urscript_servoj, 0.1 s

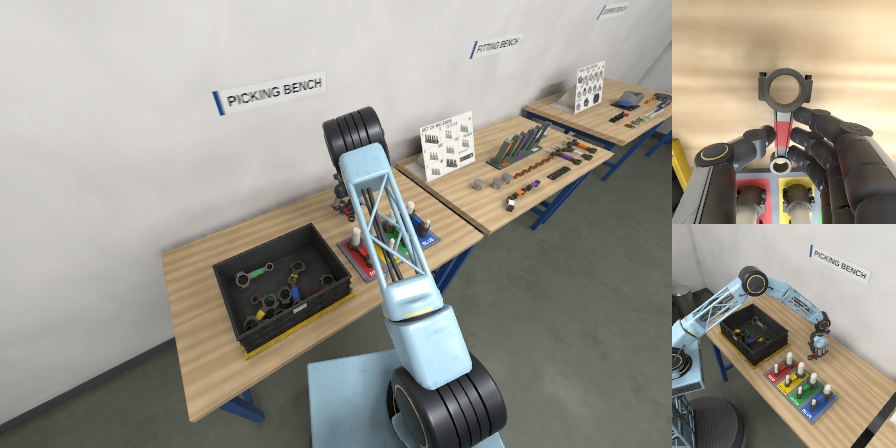R joints -12 56 -18 79 18 47 60, 857 13 844, 1 -3 -100, 34 -94 3, 17, tips 0 -22 175, 30 19 178, 0 17 177, -30 15 177. Torso joints 519. Base. Camera 19 192 1670, 67 -10 -73, -15 -99 0
servoj([-0.2167, 0.9843, -0.3142, 1.3779, 0.3176, 0.8222, 1.0413])
rq_move(227)
set_thumb([0.000, -0.022, 0.175])
set_index([0.030, 0.019, 0.178])
set_middle([0.000, 0.017, 0.177])
set_ring([-0.030, 0.015, 0.177])
set_torso([0.519])
set_base([0.000, 0.000, 0.0000])

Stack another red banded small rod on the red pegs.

servoj([-0.2281, 0.9155, -0.3326, 1.3789, 0.2996, 0.8913, 1.0513])
rq_move(252)
set_thumb([0.000, 0.002, 0.164])
set_index([0.030, 0.007, 0.174])
set_middle([0.000, 0.005, 0.173])
set_ring([-0.030, 0.003, 0.173])
set_base([0.000, 0.000, 0.0001])
